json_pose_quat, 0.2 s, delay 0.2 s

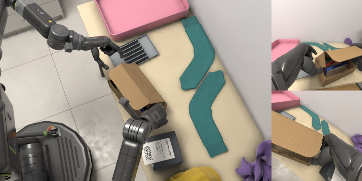R 586 -20 86, -9 23 -97, 94 33 -1, 40, tips 14 9 125, 16 84 125, 6 44 74, -10 40 66, -22 40 59. L 498 201 148, 42 -60 -69, -91 -33 -26, 36, tips 15 -11 124, 15 -82 125, 7 -43 75, -10 -40 66, -21 -39 59. Base. Camera 456 -319 1206, 8 34 -94, 97 -24 0
{"right": {"position": [0.586, -0.020, 0.086], "rotation": [0.107, -0.574, -0.809, -0.068], "gripper": 0.040, "thumb": [0.014, 0.009, 0.125], "index": [0.016, 0.084, 0.125], "middle": [0.006, 0.044, 0.074], "ring": [-0.010, 0.040, 0.066], "little": [-0.022, 0.040, 0.059]}, "left": {"position": [0.498, 0.201, 0.148], "rotation": [0.115, 0.721, -0.568, 0.379], "gripper": 0.036, "thumb": [0.015, -0.011, 0.124], "index": [0.015, -0.082, 0.125], "middle": [0.007, -0.043, 0.075], "ring": [-0.010, -0.040, 0.066], "little": [-0.021, -0.039, 0.059]}, "base": [0.000, 0.000, 0.000]}

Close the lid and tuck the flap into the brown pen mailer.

{"right": {"position": [0.583, -0.020, 0.064], "rotation": [0.108, -0.614, -0.780, -0.060], "gripper": 0.041, "thumb": [0.013, 0.010, 0.124], "index": [0.014, 0.087, 0.126], "middle": [0.006, 0.044, 0.073], "little": [-0.021, 0.040, 0.059]}, "left": {"position": [0.512, 0.207, 0.170], "rotation": [0.208, 0.755, -0.545, 0.299], "thumb": [0.015, -0.011, 0.125], "little": [-0.021, -0.039, 0.060]}}
